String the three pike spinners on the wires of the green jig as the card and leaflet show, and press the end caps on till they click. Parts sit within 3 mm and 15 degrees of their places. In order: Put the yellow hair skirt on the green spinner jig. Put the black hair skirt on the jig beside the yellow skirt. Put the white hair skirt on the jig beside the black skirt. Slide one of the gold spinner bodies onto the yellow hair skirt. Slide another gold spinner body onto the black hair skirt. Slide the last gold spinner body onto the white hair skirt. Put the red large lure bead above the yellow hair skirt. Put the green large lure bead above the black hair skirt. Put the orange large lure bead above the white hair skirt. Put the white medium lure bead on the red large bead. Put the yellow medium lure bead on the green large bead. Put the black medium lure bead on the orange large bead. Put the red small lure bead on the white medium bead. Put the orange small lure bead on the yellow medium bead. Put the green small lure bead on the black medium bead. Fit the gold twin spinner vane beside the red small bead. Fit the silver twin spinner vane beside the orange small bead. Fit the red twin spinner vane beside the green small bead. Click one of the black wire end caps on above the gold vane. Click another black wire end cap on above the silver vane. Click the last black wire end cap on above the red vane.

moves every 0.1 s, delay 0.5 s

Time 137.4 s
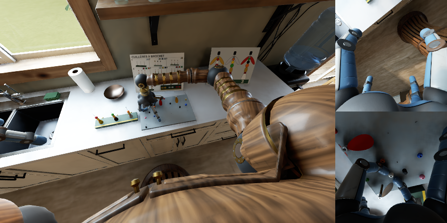C557 R464684374501600500421500439021t500479662i646500657m500520662r354500658e566598365 L398565258500600500590500544195t500610679i610500679m500390679r390500679e341532179

R502501499
Rt500504501
Rt500504501m500496501
Rt500504501m500496501
Rt500499500m499500500
Rt500501498i498500501m500498497r501500501
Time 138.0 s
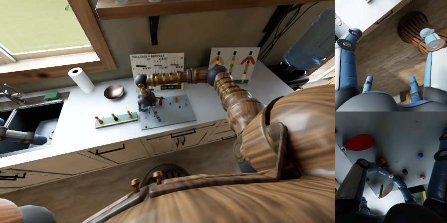C557 R464684374500600500421501439016t500482662i646500657m500518662r354500658e567598365 L398565258500600500590500544195t500610679i610500679m500390679r390500679e341532179

Rt500502497i494500506m500495496r506500505
R501499500i493500506m500496497r510500508
R501495500i492500506
R501491499i492500506r508500506
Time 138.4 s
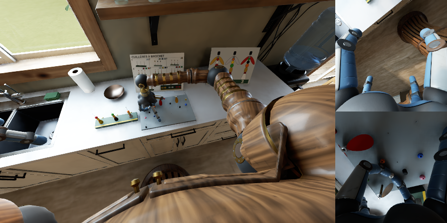C557 R464683374500600500421500439010t500486663i646500657m500515663r354500658e567598365 L398565258500600500590500544195t500610679i610500679m500390679r390500679e341532179

R501489499i492500506r508500506
R502486499i492500505r508500505
R502481499i492500505r508500505
R497474498499502500500i492500505
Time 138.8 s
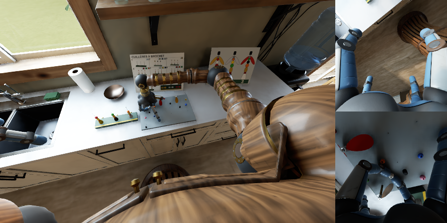C557 R464683374500600500421501439010t500485661i639500663m500515661r363500665e567597365 L398565258500600500590500544195t500610679i610500679m500390679r390500679e341532179

R490467495499507500500i492500505r507500504e488484506
R481466492500512500500i491500505
R473471488500516500500
R469476486500518500500r503500501
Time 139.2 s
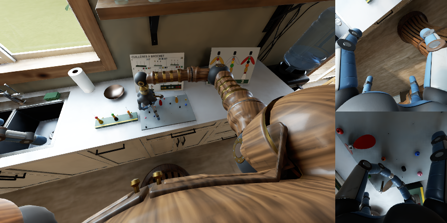C557 R464677374500600501421501439010t500485661i629500670m500515661r372500671e567595366 L398565258500600500590500544195t500610679i610500679m500390679r390500679e341532179

R468477486500518500500
R468477487500518500500i498500501r503500501e465491501
R468477486500518500500i498500501r504500501e465489500
R468477486500518500500e464492498
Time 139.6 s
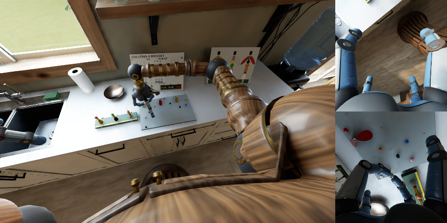C557 R454662370500600500410500457010t500485661i619500676m500515661r379500675e560589368 L397565258500600500590500544195t500610679i610500679m500390679r390500679e341532179

R468478486500517501500e465492497
R467478486500517501500e465490496
R467478486500518500500e463490494
R467479485501518500500e462492492
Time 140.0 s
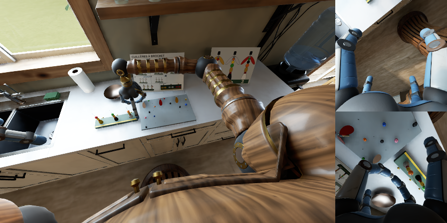C557 R441653365501600500402501481010t500485661i618500677m500515661r382500676e545585369 L398565258500600500590500544195t500610679i610500679m500390679r390500679e341532179

R467481485501518501500e463491491
R466483485500518501500e462491489
R465485484500517501500e461491487
R463489484500517501500e461492485
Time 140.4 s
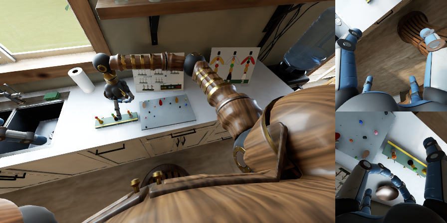C557 R426643359501600499400501509010t500485661i617500677m500515661r384500677e529581367 L398565258500600500590500544195t500610679i610500679m500390679r390500679e341532179

R463493484501518501500
R464500484501518501500
R465508484501517501500
R468513486500516501500
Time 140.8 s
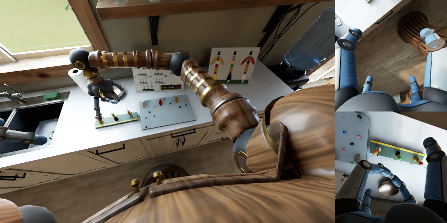C557 R410636352501600499407501536010t500485661i617500677m500515661r384500676e513577362 L398565258500600500590500544195t500610679i610500679m500390679r390500679e342532179

R473515488500515501500e471504480
R480516491501512501500e479503484
R488516494501507501500
R494514496501504501500
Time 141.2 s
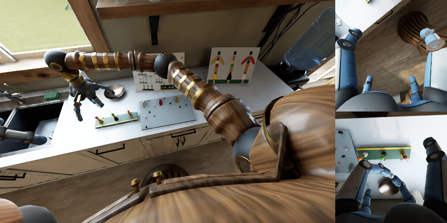C557 R391637345501600500422501563010t500485661i617500677m500515661r384500676e496576354 L398565258500600500590500544195t500610679i610500679m500390679r390500679e342531180

R499511499
R501507499
R502502499500499501500
hold
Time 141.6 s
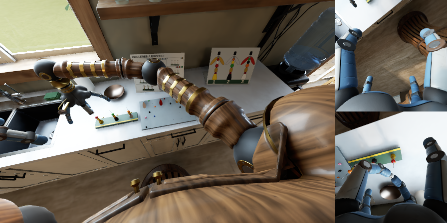C557 R383643342501600499433501574010t500485661i617500677m500515661r384500676e487578347 L398565258500600500590500544195t500610679i610500679m500390679r390500679e342531180

R501499499500500501500
R501499499
hold
hold
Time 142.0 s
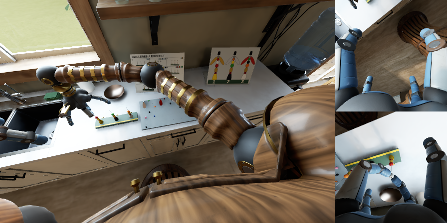C557 R382647341501600500434500575010t500485661i617500677m500515661r384500676e486580346 L398565258500600500590500544195t500610679i610500679m500390679r390500679e342531180

hold
R502503500
R502507500
R502509499
R502511499
R502517499
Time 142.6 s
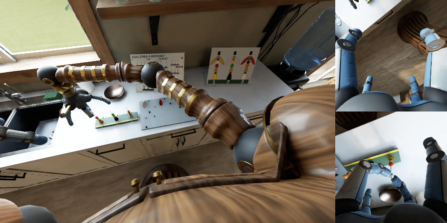C557 R382647341500600500434500575010t500485661i617500677m500515661r384500676e487580346 L398565258500600500590500544195t500610679i610500679m500390679r390500679e342531180

R502522499
R501521499e496508495
R501516499i499500500m501497498r500500501
R502507499
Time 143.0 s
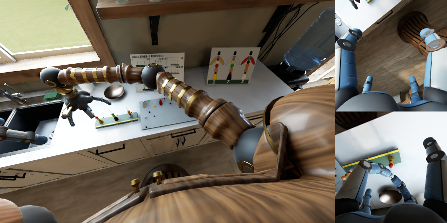C557 R382651341500600500434500575010t500485661i617500677m500515661r384500676e487583346 L398565258500600500590500544195t500610679i610500679m500390679r390500679e342531180

R502501499
hold
hold
hold
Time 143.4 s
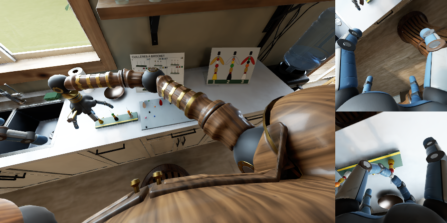C557 R382661342500600500434500575010t500485661i616500677m500515661r384500677e487587345 L398565258500600500590500544195t500610679i610500679m500390679r390500679e342532180

Rt500501499m500498499
Rt500500499m500499500
Rt500499500m500501500
Rt500498500m500502500
Rt500498500m500503499
Rt500497500m500503500
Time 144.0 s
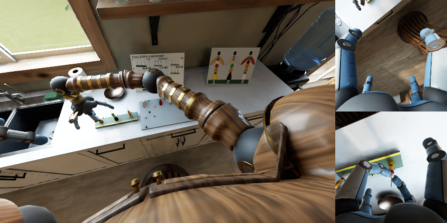C557 R382661341500600500434500575010t500485661i616500677m501515661r384500677e487587345 L398565258500600500590500544195t500610679i610500679m500390679r390500679e342532180

Ri509500496r491500496
Rt500498501i517500491m500502501r483500491
R501494499t500498501i520500488m500502501r479500487
R501484499i519500487r483500488
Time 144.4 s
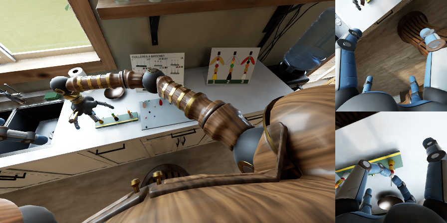C557 R382661342500600500434500575013t500483662i616500677m501516662r384500677e487587345 L398565258500600500590500544195t500610679i610500679m500390679r390500679e342532180

R502474499i514500490r486500489
R503466500i510500492r491500492
R508466502500498500500r494500495e502482506
R516473504500496499500i502500498
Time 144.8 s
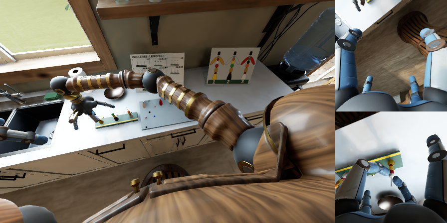C557 R382660341500600500434500575019t500480662i630500670m501519662r370500670e487587345 L398565258500600500590500544195t500610679i610500679m500390679r390500679e342532180

R528485509500492499500i503500497
R540495513500487500500
R549501516499485500500e541506524
R552503517499484499500e545503523
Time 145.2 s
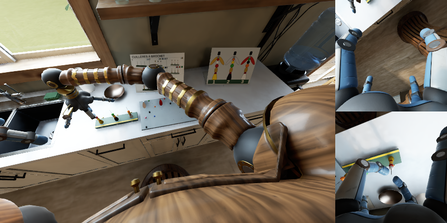C557 R383647342499600500432499574021t500479663i644500660m501520662r356500659e488581348 L398565258500600500590500544195t500610679i610500679m500390679r390500679e342531180

R552503517499483499500e544503520
R551504516499483499500r499500499
R551505516500484499500
R551505517500484499500e546505512
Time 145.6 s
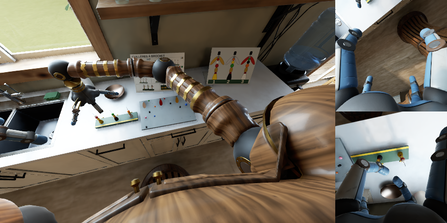C557 R399644347499600501421499561021t500479663i643500660m501520662r355500658e504581357 L398565258500600500590500544195t500610679i610500679m500390679r390500679e342531180

R551505517499483499500e547502510
R552505518499483499500e546503507
R552506517500484499500e547503505
R551506517500484499500e547501503
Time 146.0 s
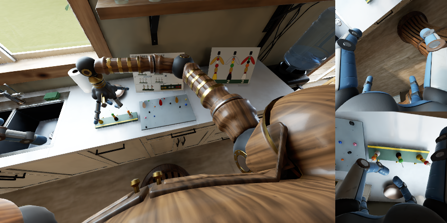C557 R421645355499600501408499539021t500479663i643500660m501520662r354500657e525583365 L398565258500600500590500544195t500610679i610500679m500390679r390500679e342532179

R551506517500483499500e546502500
R551506517500483499500e547501498
R551506516499484499500e546500496
R551506517499484499500e545498494
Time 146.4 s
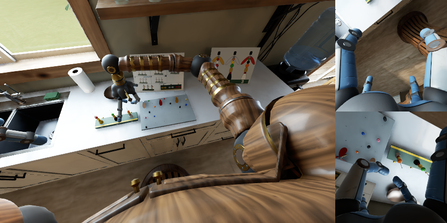C557 R443648363499600500401499514021t500479663i643500660m501520662r354500657e548585369 L398565258500600500590500544195t500610679i610500679m500390679r390500679e341532179

R551506517500484499500e544497492
R551506516500484499500e545500489
R551506516500484500500e544499487
R551507517500484500500e541497486
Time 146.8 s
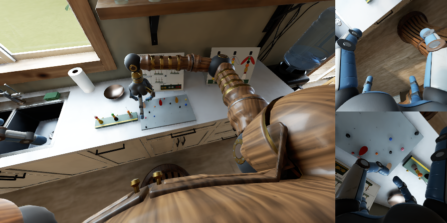C557 R465651370499600500401499487021t500479663i643500660m501520662r354500657e570585368 L398565258500600500590500544195t500610679i610500679m500390679r390500679e341532179

R551506517500484499500e539496485
R551506516500484499500e538496483
R550506516500484500500e536495482
R549506516500484500500
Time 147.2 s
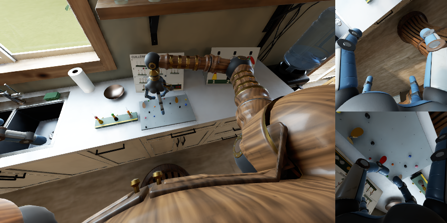C557 R488654378499600500407499462021t500479663i643500660m501520662r354500657e591585363 L397565258500600500590500544195t500610679i610500679m500390679r390500679e341532179

R548506515500485499500
R544506514500486499500
R538507513501488500500e522495485
R532507511501489500500
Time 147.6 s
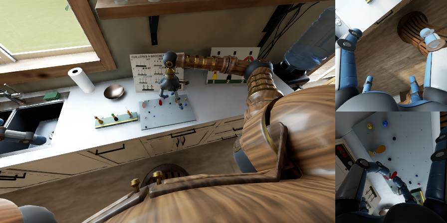C557 R510657386500600500420500440021t500479663i643500660m501520662r354500657e610583355 L397565258500600500590500544195t500610679i610500679m500390679r390500679e341533179

R526508508500491500500
R520509505500494500500
R513509503500497499500
R506508501
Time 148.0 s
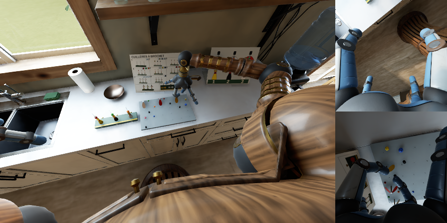C557 R529660392500600500435500424021t500479663i643500660m501520662r354500657e622581347 L397565258500600500590500544195t500610679i610500679m500390679r390500679e340532179

R502505500501500500500
hold
R500500499
hold
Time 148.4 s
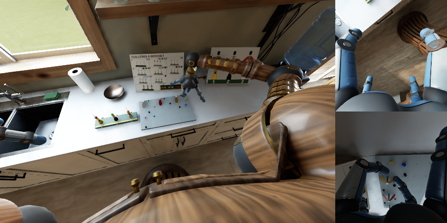C557 R538664395500600499444499417021t500479663i643500660m501520662r354500657e627582343 L397565258500600500590500544195t500610679i610500679m500390679r390500679e340532179

hold
hold
hold
hold
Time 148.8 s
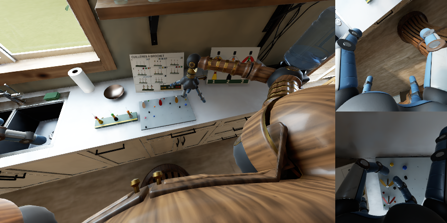C557 R538666396500600500444500417021t500479663i643500660m501520662r354500657e627583342 L397565258500600500590500544195t500610679i610500679m500390679r390500679e341532179

R500499498
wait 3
R501506499
R501515499
R501524499
R500528499
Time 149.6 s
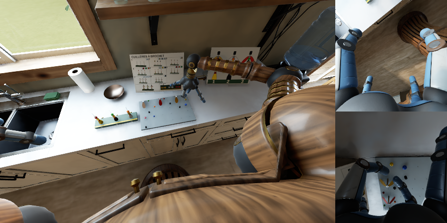C557 R538666396500600500444500417021t500479663i643500660m501520662r354500657e627583342 L397565258500600500590500544195t500610679i610500679m500390679r390500679e341532179

R500526499e496511500
R501519499
R501515498
R500511499
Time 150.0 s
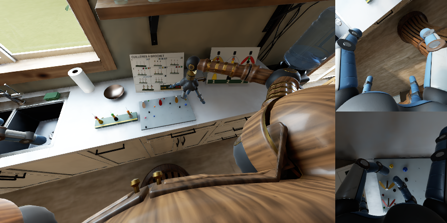C557 R538672396500600500444500417021t500479663i643500660m501520662r354500657e626587342 L397565258500600500590500544195t500610679i610500679m500390679r390500679e341532179

R500505499
R500501499
Rm499501501
Rt500499501
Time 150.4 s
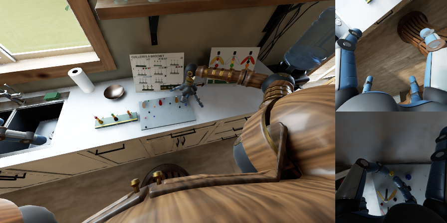C557 R538682395500600500444500417021t500479663i643500660m501520662r354500657e625591341 L397565258500600500590500544195t500610679i610500679m500390679r390500679e341532179

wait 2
Rt500504501i503500497m500496501
hold
Rt500504501m500496501
Rt500505500i503500497m500495500
Rt500505500m500495500
Rt500500499i503500497m500499499r501500501
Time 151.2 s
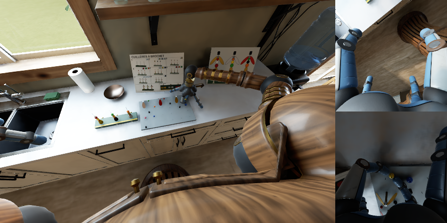C557 R538684396500600500444500417021t500480662i643500660m500520662r354500657e625592342 L397565258500600500590500544195t500610679i610500679m500390679r390500679e340532179

Rt500501498i501500499m500496497r505500504
Rt500502497i496500503m500495495r507500506
R501499499i493500506m500495497r508500506
R501495499t500503498i492500506r508500506
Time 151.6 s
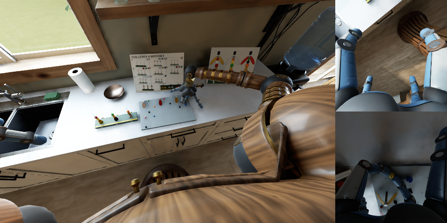C557 R538683396500600500444500417010t500485663i643500661m500515663r354500657e625592342 L397565258500600500590500544195t500610679i610500679m500390679r390500679e341532179

R501491499i495500504r508500506
R501490499i496500503r508500505
R500487499i496500503r508500505
R500482499i497500502r508500505
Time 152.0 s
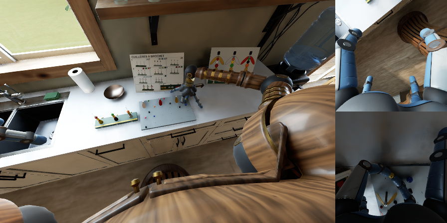C557 R538684396500600500444500417010t500485662i638500665m500515662r359500661e625592341 L397565258500600500590500544195t500610679i610500679m500390679r390500679e341532179

R497475498500502500500r508500505
R490470495499505500500r508500505
R479472491500509500500r509500504e489490512
R467479487500513500500m499495497r508500504e481494517
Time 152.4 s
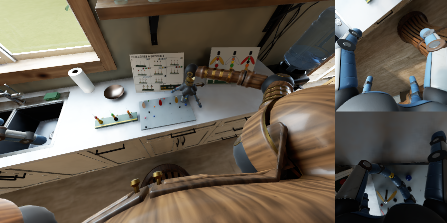C557 R538680395500600500444500417010t500485662i631500669m500514662r368500668e626590342 L397565258500600500590500544195t500610679i610500679m500390679r390500679e341532179

R458484484500516500500e474500520
R456486483499517500500e470502521
R456486483499518500500
R456486483500518500500
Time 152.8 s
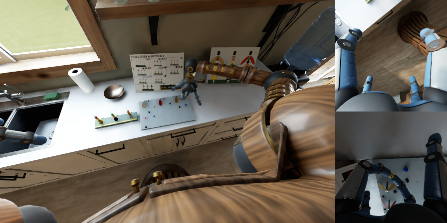C557 R533668393500600500437500422010t500485662i627500673m501514662r379500674e624585344 L397565258500600500590500544195t500610679i610500679m500390679r390500679e340532179

R456486483500517500500
R457486483500517500500e464501518
R457486483500518501500e463499517
R456486483500518501500e461500516
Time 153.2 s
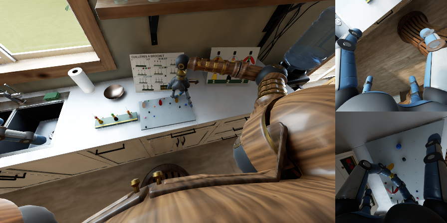C557 R517661388500600500421500439009t500485662i627500673m500514662r384500677e612585353 L397565258500600500590500544195t500610679i610500679m500390679r390500679e341532179

R457486483500517500500e460502514
R457486483500517500500e458500513
R457487483500518501500e457500511
R457487483500518501500e458500509
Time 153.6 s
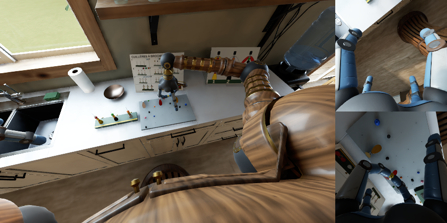C557 R497656380501600500407501463009t500485662i627500673m500514662r384500677e597586361 L397565258500600500590500544195t500610679i610500679m500390679r390500679e341532179

R457487483500517501500e455497508
R457488483500517500500e454497506
R456489483500518501500e455497504
R456490483500518501500
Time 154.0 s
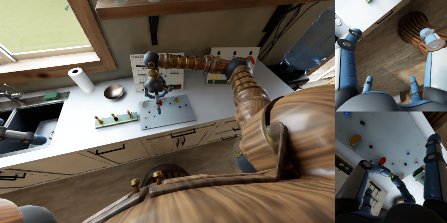C557 R477650373501600500401501490009t500485662i627500673m500514662r384500677e578586367 L397565258500600500590500544195t500610679i610500679m500390679r390500679e341532179

R456491483500517501500
R456492482501517501500
R457495482501517501500e454496495
R456496483500517501500
